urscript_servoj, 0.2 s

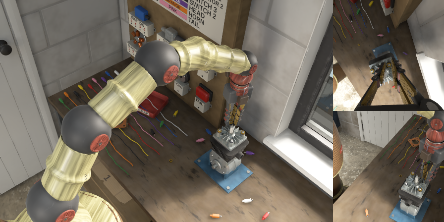R joints 30 35 23 66 1 56 110, 651 -357 260, 1 1 -100, 63 -78 0, 20. Torso joints 334. Base. Camera -320 -410 1306, 65 21 -73, 32 -95 2
servoj([0.5284, 0.6105, 0.3950, 1.1435, 0.0149, 0.9823, 1.9245])
rq_move(216)
set_torso([0.334])
set_base([0.000, 0.000, 0.0000])

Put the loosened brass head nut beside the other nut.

servoj([0.5268, 0.6120, 0.3936, 1.1427, 0.0104, 0.9856, 2.3032])
rq_move(241)
